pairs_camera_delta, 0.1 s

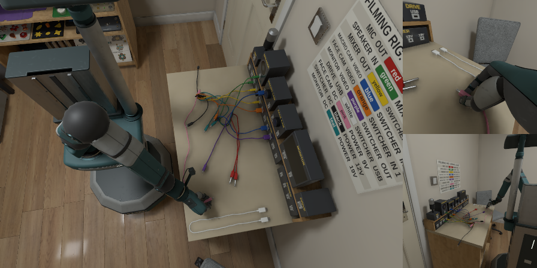R 26 273 950, 46 10 88, 45 83 -32, 1, tips 16 35 124, 16 56 125, 7 45 62. Base. Camera 996, 4 -38 -92

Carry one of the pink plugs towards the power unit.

position x=+0 y=+0 z=+0 grip=-1 thumb thumb_x=+0 thumb_y=-1 thumb_z=+0 index index_x=+0 index_y=+1 index_z=+0 | base forward=+0 left=+0 turn_left=+0.0
